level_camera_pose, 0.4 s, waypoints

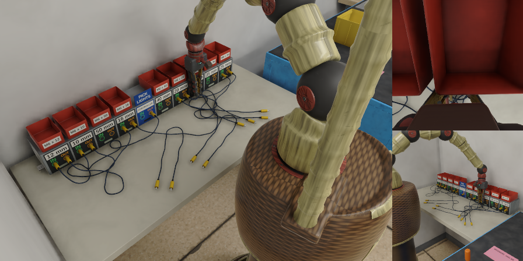R -11 831 1184, 1 100 0, 72 -1 69, 18. Base. Camera 883, -1 68 74, 100 2 0
R497708546501600500572499569018 B500500500

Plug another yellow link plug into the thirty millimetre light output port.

R499702544501600500575500566026
